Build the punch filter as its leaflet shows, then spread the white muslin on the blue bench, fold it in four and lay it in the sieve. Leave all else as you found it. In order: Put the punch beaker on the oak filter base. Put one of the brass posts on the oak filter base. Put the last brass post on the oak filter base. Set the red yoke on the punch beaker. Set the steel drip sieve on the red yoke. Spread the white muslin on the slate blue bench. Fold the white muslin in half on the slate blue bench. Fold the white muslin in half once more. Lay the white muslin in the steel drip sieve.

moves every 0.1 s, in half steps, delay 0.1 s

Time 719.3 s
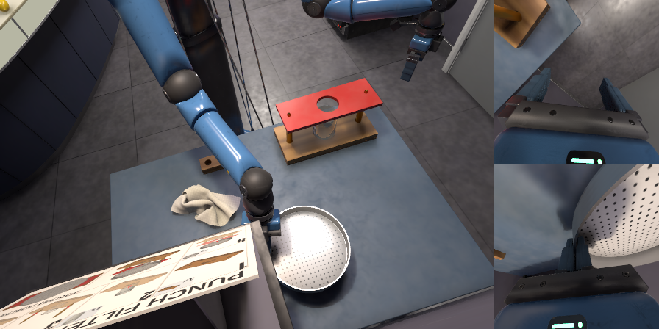C558 R485708304500591459600500500007e441634392 L610684438500600500560500580094e538636471

R501486502
R500470500
R500448500
R501434502499500498500
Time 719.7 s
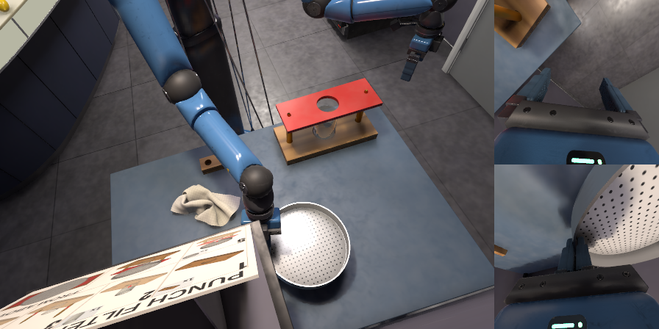C558 R485704304499591459600501500007e441635392 L610684438500600500560500580094e538636471

R501440502
R501458502
R500478500
hold
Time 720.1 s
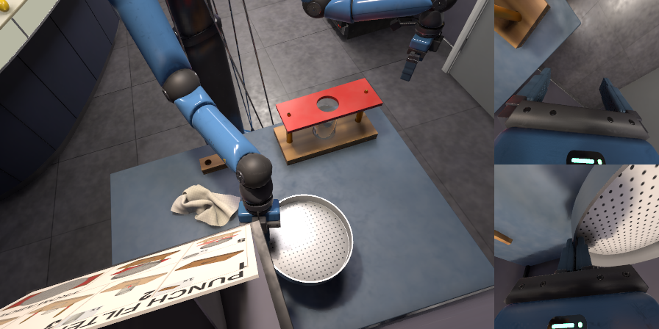C558 R485693304499591459600501500007e440635394 L610684438500600500560500580094e538636471

hold
hold
R507482512500494496500
R514466526500486496500
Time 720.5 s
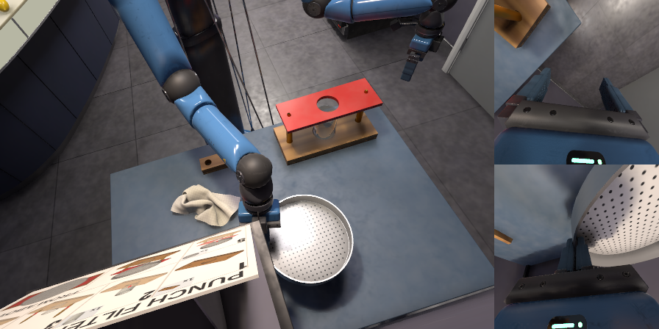C558 R486692304499591459600501501007e440635394 L610684438500600500560500580094e538636471

R524442548500480496500
R531426570500476496500
R540416583498474496500
R545416592499472498500
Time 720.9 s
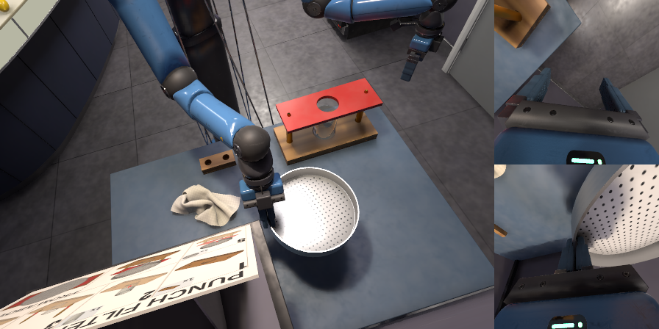C558 R491679316508591460598499518007e437638400 L610684438500600500560500580094e538636471

R550420596501470497500
R551428598501470497500
R555434602500468496500
R557442606500466496500
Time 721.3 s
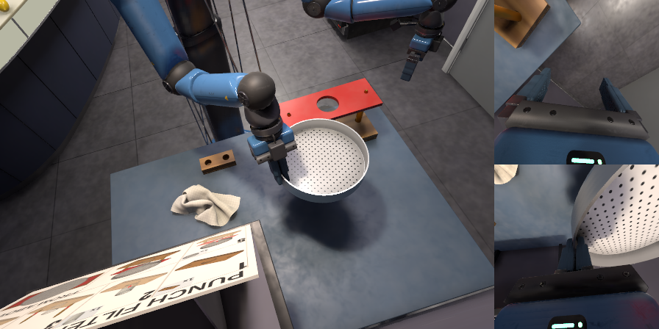C558 R501664335516591461593499537007e436640408 L610684438500600500560500580094e538636471

R560452611501464497500
R564464613503462496500
R567482616503458496500
R566500614503456496500
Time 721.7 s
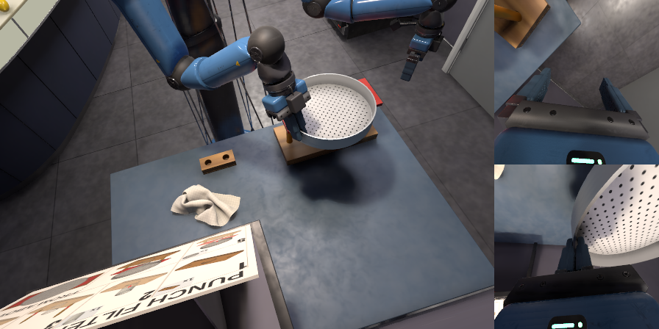C558 R514654358527590467579498561007e438640412 L610684438500600500560500580094e538636471

R561522601504458498500
R551536582504462498500
R535534552503472496500
R517524527503482496500
